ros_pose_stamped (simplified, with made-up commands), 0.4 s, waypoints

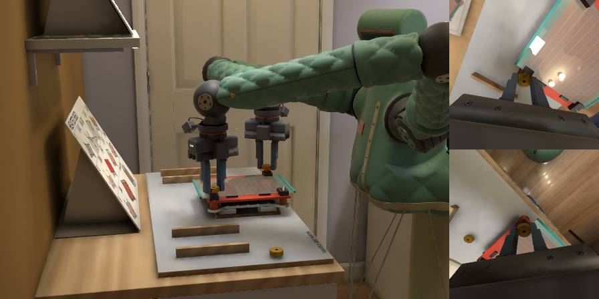R 548 299 92, 0 0 -100, -86 50 0, 27. L 713 475 92, 0 0 -100, -91 -40 0, 27. Base. Camera 871 1803 501, -13 -96 -23, -99 14 -1
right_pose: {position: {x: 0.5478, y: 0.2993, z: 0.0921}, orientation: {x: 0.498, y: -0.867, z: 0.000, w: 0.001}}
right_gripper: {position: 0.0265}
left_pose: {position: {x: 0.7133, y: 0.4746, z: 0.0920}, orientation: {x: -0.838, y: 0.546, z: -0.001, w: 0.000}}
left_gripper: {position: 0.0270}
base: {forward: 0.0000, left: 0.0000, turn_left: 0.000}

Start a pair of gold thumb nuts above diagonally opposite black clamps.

right_pose: {position: {x: 0.5483, y: 0.2987, z: 0.0905}, orientation: {x: 0.409, y: -0.913, z: 0.001, w: 0.001}}
right_gripper: {position: 0.0000}
left_pose: {position: {x: 0.7136, y: 0.4750, z: 0.0901}, orientation: {x: -0.782, y: 0.624, z: -0.002, w: 0.000}}
left_gripper: {position: 0.0012}
